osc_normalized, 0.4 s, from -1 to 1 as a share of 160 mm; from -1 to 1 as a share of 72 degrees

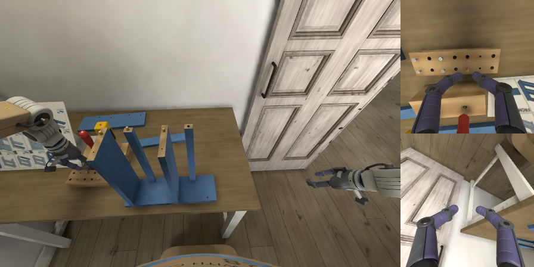R 372 -460 85, 48 17 -86, -46 88 -9, 34, tips 0 -26 146, 0 25 146. L 448 467 82, 0 0 -100, 3 100 0, 17, tips 0 17 146, 0 -17 146. Base. Camera 95 -4 675, 66 -2 -75, -4 -100 0

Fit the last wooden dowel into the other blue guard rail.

[0.000, 0.000, 0.000, 0.000, 0.000, 0.000, 0.46, 0.000, 0.000, 0.000, 0.000, 0.000, 0.000, 0.013, 0.001, -0.144, 0.008, 0.000, 0.000, 0.72, 0.000, 0.000, 0.000, 0.000, 0.000, 0.000, 0.000, 0.000, 0.000]
